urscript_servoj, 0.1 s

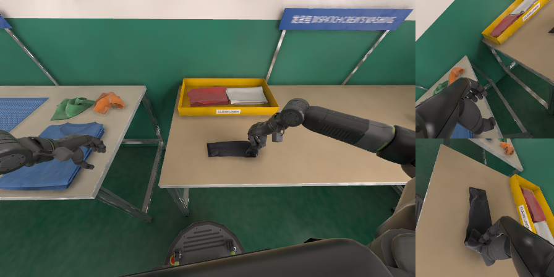R joints 75 68 -83 111 81 -60 -6, 422 -280 61, -13 -19 -97, 65 73 -23, 0, tips 15 37 126, 21 52 126, 4 52 126, -13 47 122, -28 49 110. L joints 37 88 -38 127 67 -55 32, 402 342 133, 0 0 -100, -98 21 0, 50, tips 15 -14 124, 21 -79 125, 4 -79 125, -13 -80 122, -27 -82 110. Torso joints 275. Base. Head -8 48. Camera 95 -11 559, 62 -9 -78, -14 -99 1
servoj([1.3094, 1.1923, -1.4430, 1.9458, 1.4175, -1.0435, -0.1059]) # right
rq_move(255) # right
set_thumb([0.015, 0.037, 0.126]) # right
set_index([0.021, 0.052, 0.126]) # right
set_middle([0.004, 0.052, 0.126]) # right
set_ring([-0.013, 0.047, 0.122]) # right
set_little([-0.028, 0.049, 0.110]) # right
servoj([0.6496, 1.5313, -0.6703, 2.2135, 1.1700, -0.9592, 0.5659]) # left
rq_move(122) # left
set_thumb([0.015, -0.014, 0.124]) # left
set_index([0.021, -0.079, 0.125]) # left
set_middle([0.004, -0.079, 0.125]) # left
set_ring([-0.013, -0.080, 0.122]) # left
set_little([-0.027, -0.082, 0.110]) # left
set_torso([0.275])
set_base([0.000, 0.000, 0.0000])
set_head([-0.1390, 0.8366])

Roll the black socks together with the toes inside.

servoj([1.3543, 1.0880, -1.4519, 1.8743, 1.4483, -1.1815, -0.1751]) # right
set_thumb([0.020, 0.075, 0.107]) # right
set_index([0.019, 0.031, 0.117]) # right
set_middle([0.005, 0.042, 0.120]) # right
set_ring([-0.012, 0.047, 0.122]) # right
servoj([0.6494, 1.5317, -0.6704, 2.2132, 1.1707, -0.9583, 0.5655]) # left
set_middle([0.004, -0.080, 0.125]) # left
set_ring([-0.013, -0.081, 0.122]) # left
set_base([0.000, 0.000, 0.0004])
